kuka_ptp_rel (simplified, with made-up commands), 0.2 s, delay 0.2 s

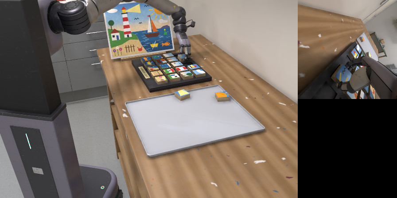R joints 106 23 -32 54 -2 -71 113, 430 -505 41, 3 13 -99, -85 -52 -9, 39, tips 12 13 104, 20 65 105, 5 65 105, -9 37 46. Torso joints 749. Base. Camera -925 -725 610, 83 25 -51, 26 -96 -5

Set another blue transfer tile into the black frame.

PTP_REL {A1 -1.22, A2 -3.75, A3 -1.86, A4 2.68, A5 -0.60, A6 2.81, A7 5.13}
GRIP(24.1)
SET_thumb({thumb_x -0.9, thumb_y 0.1, thumb_z 0.0})
SET_middle({middle_x 0.0, middle_y -1.0, middle_z 0.1})
